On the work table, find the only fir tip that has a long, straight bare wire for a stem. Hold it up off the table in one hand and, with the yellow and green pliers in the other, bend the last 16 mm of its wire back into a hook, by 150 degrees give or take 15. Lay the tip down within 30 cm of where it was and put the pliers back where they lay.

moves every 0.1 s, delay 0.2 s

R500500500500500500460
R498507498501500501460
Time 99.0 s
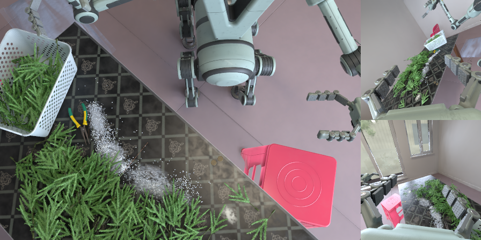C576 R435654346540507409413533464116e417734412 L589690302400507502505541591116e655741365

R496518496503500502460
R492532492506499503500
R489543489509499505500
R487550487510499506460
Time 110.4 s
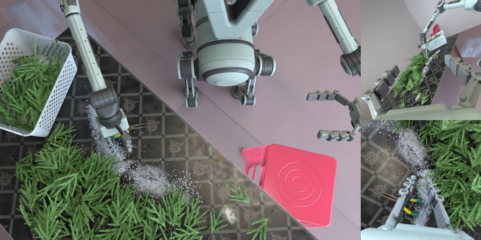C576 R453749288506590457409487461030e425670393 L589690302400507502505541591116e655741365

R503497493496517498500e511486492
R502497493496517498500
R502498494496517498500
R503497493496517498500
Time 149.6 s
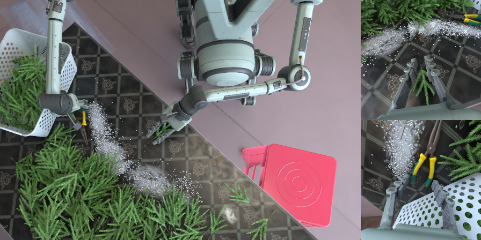C576 R405766329492598520407500464064e418684399 L478764303439570463436483575022e597736346

R521469521501500500526e492511525 L512456506500500500540
R521468522 L511454507500500500540
R519467520e496506517 L511455507500500499540
R518464519e500491515 L510463505500500499540
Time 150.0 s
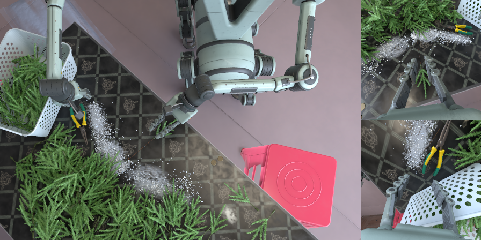C576 R411752336492598520407500463064e415686409 L483747305439570463436483575022e600728344

R518464518e504477513 L507474504500500500540
R514471515501501500500e506473512 L503487502501500500540
R509480511e506476509 L500495501500500500528
R505490506e504485505 L499501500500500500500
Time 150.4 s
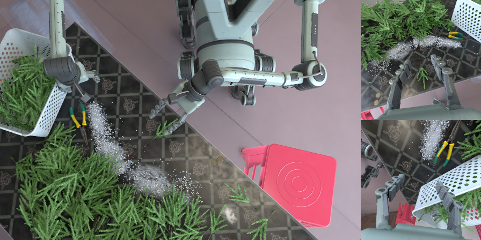C576 R420737344492598519407500463090e414685416 L487731308439570463436484575062e602720342

R502496502e502493501 L500501500
hold
hold
hold
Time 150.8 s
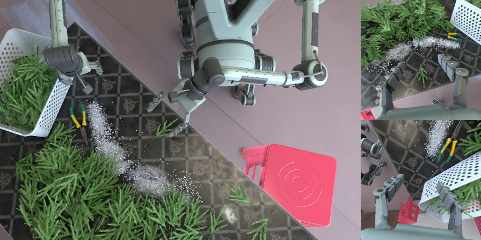C576 R422731347492598520407500464090e416678419 L487730308439570463436483575090e602719342

hold
hold
hold
hold
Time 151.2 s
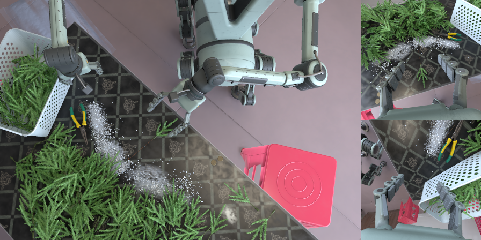C576 R422731347492598520407500464090e416678419 L487730308439570463436483575090e602719342

hold
hold
hold
hold
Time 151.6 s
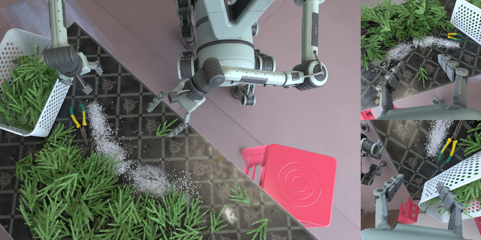C576 R422731347492598520407500464090e416678419 L487730308439570463436483575090e602719342

done
